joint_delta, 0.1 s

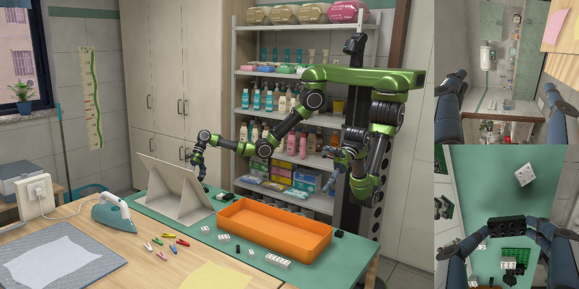R joints 33 36 72 33 -84 126, 642 -507 83, 0 0 -100, -91 -42 0, 57, tips 0 -36 144, 12 38 147, -12 38 147. L joints 15 17 140 0 -107 0, 604 355 407, 97 25 0, 0 0 -100, 126, tips 0 75 145, 12 -74 147, -12 -74 147. Torso joints 562. Base. Camera 1526 1113 840, -51 -81 -29, -85 53 0

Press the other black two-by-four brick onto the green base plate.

R486452580487487541485t500532490i500471493m500471493 L501500501501500500500i500500500m500500500 B500500500
